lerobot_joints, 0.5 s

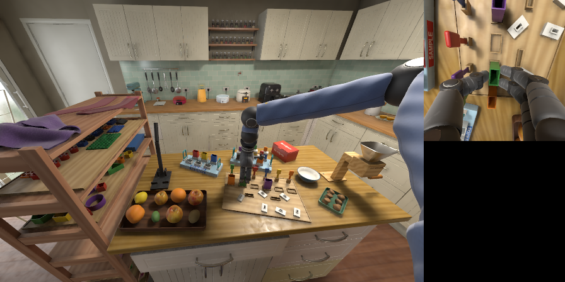R joints 117 40 -124 113 -68 12 -6, 709 -242 78, 0 -1 -100, -97 25 -1, 18, tips 0 -21 177, 15 20 178, -15 19 178. Torso joints 700. Base. Head -5 30. Camera 147 -14 641, 86 -8 -50, -9 -100 0
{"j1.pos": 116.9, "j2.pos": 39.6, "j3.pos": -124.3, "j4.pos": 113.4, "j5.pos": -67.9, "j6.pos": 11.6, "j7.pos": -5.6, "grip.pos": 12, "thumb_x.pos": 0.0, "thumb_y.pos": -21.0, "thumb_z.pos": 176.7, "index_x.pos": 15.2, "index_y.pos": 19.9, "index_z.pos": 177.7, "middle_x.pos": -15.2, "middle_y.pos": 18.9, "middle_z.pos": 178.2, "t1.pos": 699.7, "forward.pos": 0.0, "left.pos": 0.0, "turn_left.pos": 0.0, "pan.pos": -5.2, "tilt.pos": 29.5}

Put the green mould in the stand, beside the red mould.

{"j1.pos": 121.2, "j2.pos": 38.1, "j3.pos": -122.6, "j4.pos": 112.1, "j5.pos": -70.5, "j6.pos": 17.0, "j7.pos": -5.0, "grip.pos": 1, "thumb_x.pos": 0.0, "thumb_y.pos": -8.0, "thumb_z.pos": 171.7, "index_x.pos": 15.2, "index_y.pos": 11.9, "index_z.pos": 174.7, "middle_x.pos": -15.2, "middle_y.pos": 9.8, "middle_z.pos": 175.1, "t1.pos": 700.9, "forward.pos": 0.0, "left.pos": 0.0, "turn_left.pos": 0.0, "pan.pos": -5.0, "tilt.pos": 29.5}
